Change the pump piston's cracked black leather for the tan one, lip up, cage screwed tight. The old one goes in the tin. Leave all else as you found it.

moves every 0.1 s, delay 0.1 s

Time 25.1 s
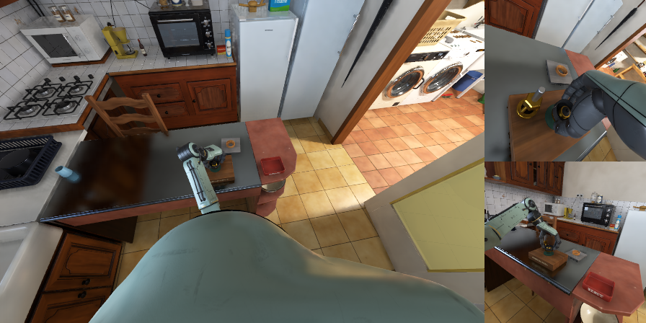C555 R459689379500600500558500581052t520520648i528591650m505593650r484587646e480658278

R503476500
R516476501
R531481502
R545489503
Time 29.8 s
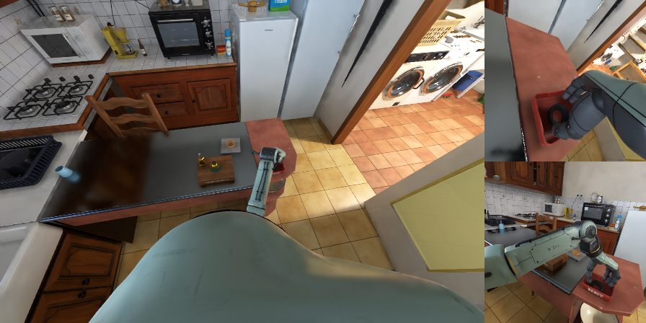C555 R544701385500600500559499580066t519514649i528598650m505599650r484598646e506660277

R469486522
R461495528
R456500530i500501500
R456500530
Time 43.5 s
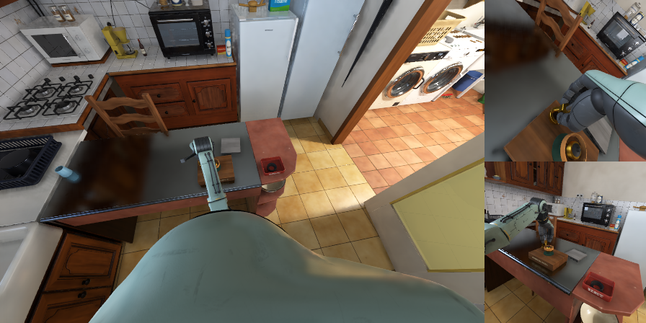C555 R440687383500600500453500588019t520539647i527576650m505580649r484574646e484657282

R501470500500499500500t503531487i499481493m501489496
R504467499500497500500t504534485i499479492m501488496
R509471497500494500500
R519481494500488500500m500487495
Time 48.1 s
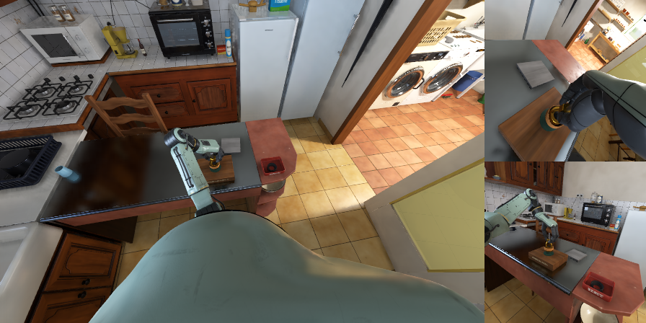C555 R459677379500600501588500547018t520540647i529574649m504580649r484574646e472650291

hold
hold
R503498498t501518494i498490497m500493498
R504499498500498501500t499500500i500499500m500499500
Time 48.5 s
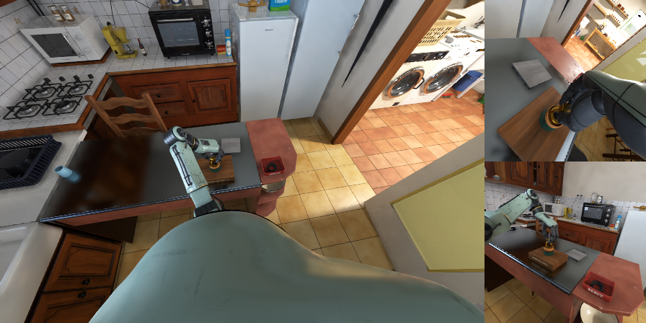C555 R459677379501600500591500542018t520540647i529574649m505580649r484574646e471650291

R504500498t499500500i500501500m500501500r500501500
R503501498500498500500t500500499
R502506501499495499500t499501499i500501500m500502500r500502500
R502512504498493499500t498501499i500501500m500502500r500502500
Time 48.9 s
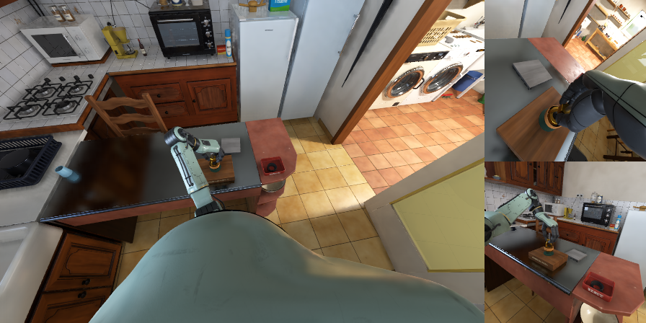C555 R459677379500600500590500543023t521536648i529576649m505580649r484575646e472650291

R502515507496491498500t498498500i500505500m500505500r500506500
R503514511493490498500t498491500i499509500m500508500r500511500
R506511518488491502500t498486500i499512500m500511500r500512500
R509509522484492506500t499487500i499509500r500510500
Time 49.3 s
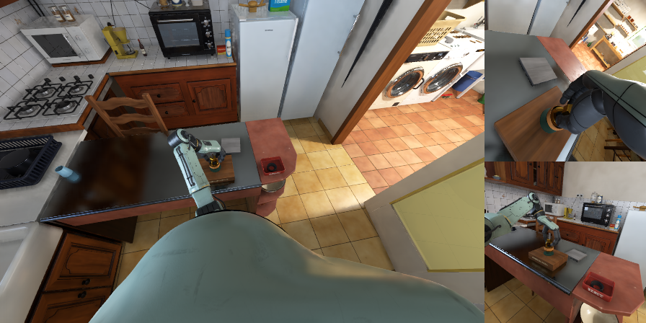C555 R460683382504600493584501553033t519531648i529581649m505586649r484581646e472650292

R512507521483493511500t501495500
R515507516485494516500i499502501m500500501
R518506510491495520500t501505501m500498501
R519505503497496521500m500497500
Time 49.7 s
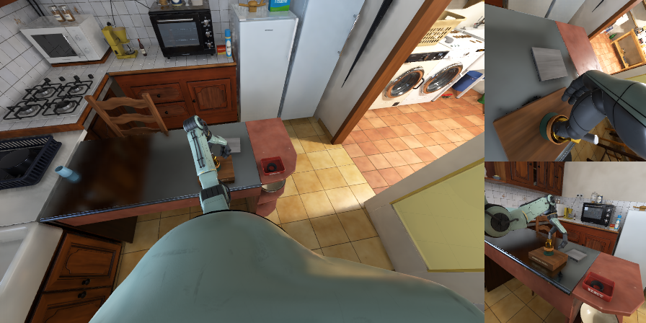C555 R464687389491594468576527559055t520518648i528590650m505594650r484591646e476642306

R518503495504496518500t498505501
R516501489510497515500t497503500
R509499483515497510500t496501499
R503496481519496503500t496499499
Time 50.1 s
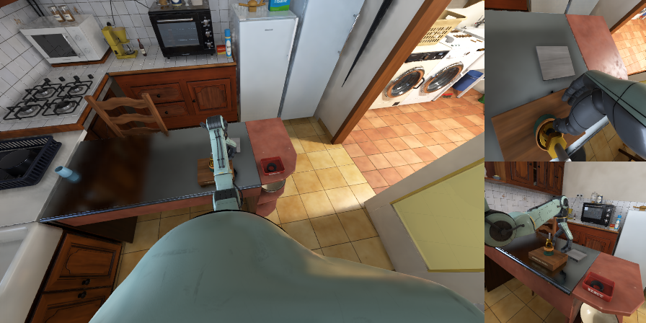C555 R470688388468590470563544564047t522524649i527590650m505591650r484591646e487647301

R495494480520495496500
R489493481519495490500t498495500
R483493486516494485500
R478494491511493482500t499494500
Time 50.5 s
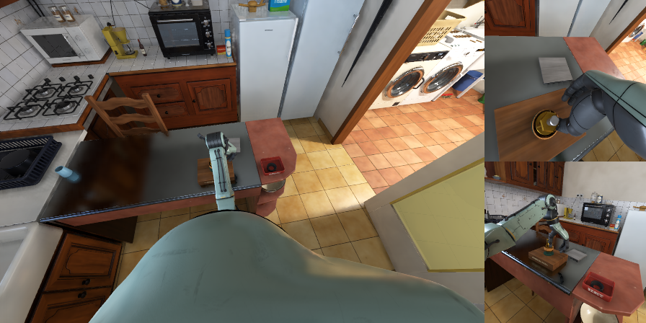C555 R470686382470595491560525576045t519526648i527590650m505591650r484591646e488658281

R475495499504493481500t500494500
R476498506497493482500t501495500
R479501514490492486500t503496501
R485503519485493491500
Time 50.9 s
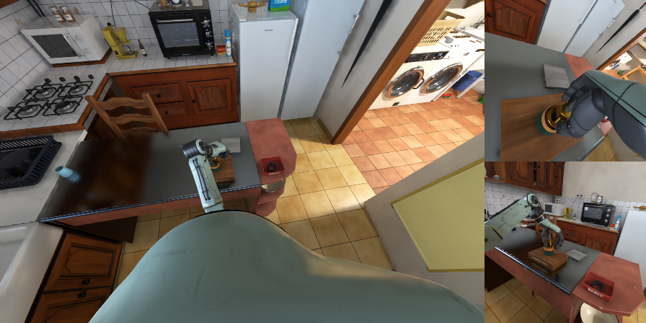C555 R462684381500600500554500584051t516520648i527590650m505591650r484591646e481658280

R492504521481494498500t505500501
R500506521479494504500t504503500
R507506519481494510500t504505500
R513506515485495514500t502507500
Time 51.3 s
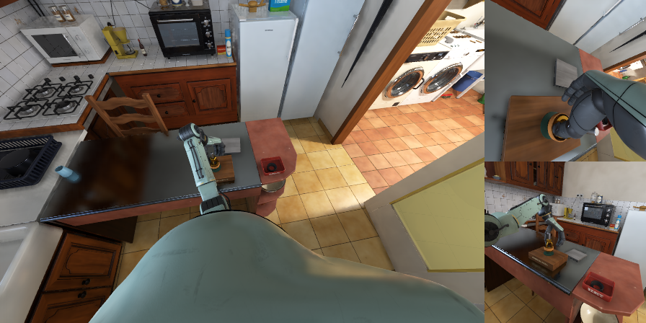C555 R458686387508597477546517587056t519515649i527590650m505591650r484591646e476647299

R517504509491496517500t500507500
R519502502497497518500t497506499
R519500494505497517500t495503499
R516498488512497514500t494501499
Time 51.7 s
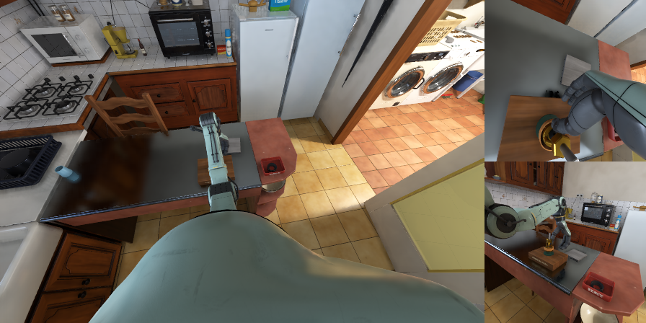C555 R464688392488590457532544584048t525524649i527590650m505591650r484591646e483642307

R510497483517496509500t494498500
R503495480520496504500t495496500
R496494479521495498500t496495501
R489494479520494493500t497494501
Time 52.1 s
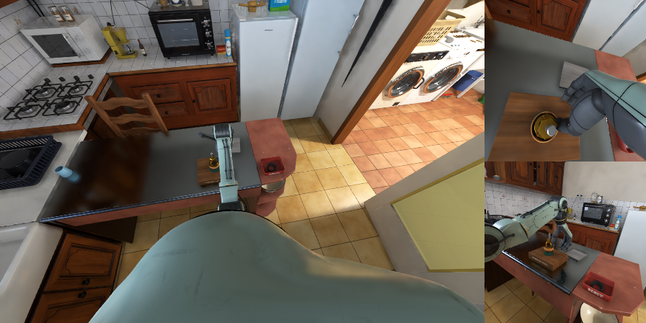C555 R468687387477595478521527594044t519527648i527590650m505591650r484591646e490654291

R484494483516494488500t499493501
R479496488511493485500t502494500
R476498496504493483500t503495500
R475501504496493483500t504497500
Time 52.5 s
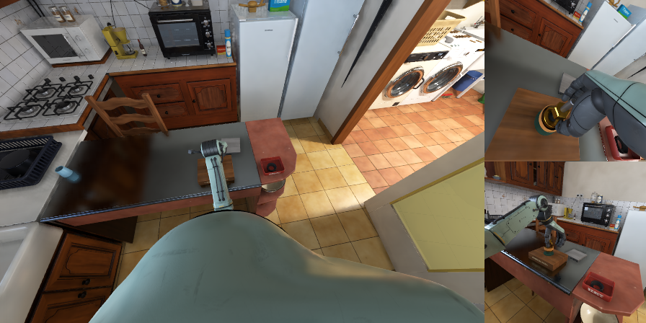C555 R462684382494600500513501599050t515521649i527590650m505591650r484591646e488660276

R479504512489493486500t505499500
R484506517483493490500t505501501
R492506519480494495500t504503501
R498506519480496500500t503505500
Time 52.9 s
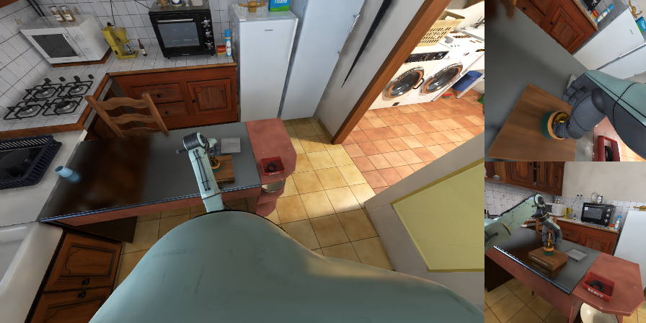C555 R455686385516598485504514599055t518516649i527590650m505591650r484591646e479653289

R505505517482496506500t502507500
R511504514484496511500t500507499
R516503509490497514500t497506499
R519501504497497517500
